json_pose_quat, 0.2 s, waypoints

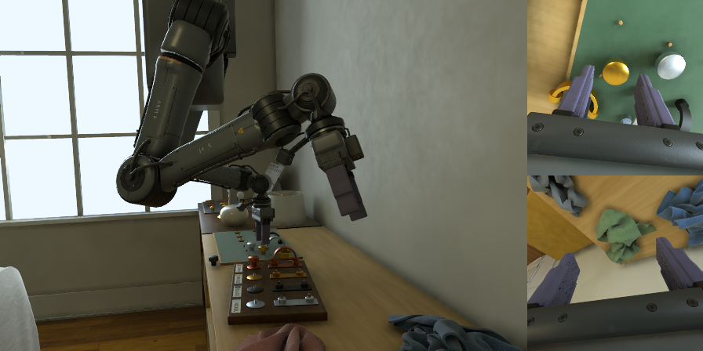R 285 -480 327, 21 -39 -90, 42 86 -27, 94. L 215 369 69, 0 -1 -100, -27 96 -1, 50. Base. Camera 77 -1115 448, 10 99 -9, 99 -10 -3
{"right": {"position": [0.285, -0.480, 0.327], "rotation": [0.145, 0.196, 0.954, -0.173], "gripper": 0.094}, "left": {"position": [0.215, 0.369, 0.069], "rotation": [0.002, 0.134, -0.991, 0.004], "gripper": 0.050}, "base": [0.000, 0.000, 0.000]}

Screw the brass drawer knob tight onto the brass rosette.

{"right": {"rotation": [0.146, 0.196, 0.954, -0.173]}, "left": {"position": [0.215, 0.369, 0.064], "rotation": [0.001, 0.134, -0.991, 0.003]}}
